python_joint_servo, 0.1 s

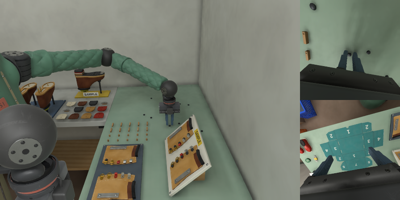R joints 6 105 0 122 106 -87 31, 548 -540 323, 0 0 -100, 0 100 0, 110. L joints 78 53 -92 96 81 -79 -45, 802 331 19, 0 0 -100, 100 0 0, 16. Torso joints 636. Base. Camera 734 -809 707, -3 90 -43, 100 1 -4
right.servo_j([0.106, 1.829, 0.005, 2.130, 1.846, -1.526, 0.541])
right.gripper.move(0.110)
left.servo_j([1.359, 0.918, -1.600, 1.681, 1.411, -1.385, -0.789])
left.gripper.move(0.016)
torso.move(0.636)
base.move(0.000, 0.000, 0.000)

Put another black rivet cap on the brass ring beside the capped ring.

right.servo_j([0.107, 1.828, 0.004, 2.131, 1.845, -1.526, 0.541])
left.servo_j([1.357, 0.916, -1.607, 1.677, 1.409, -1.375, -0.789])
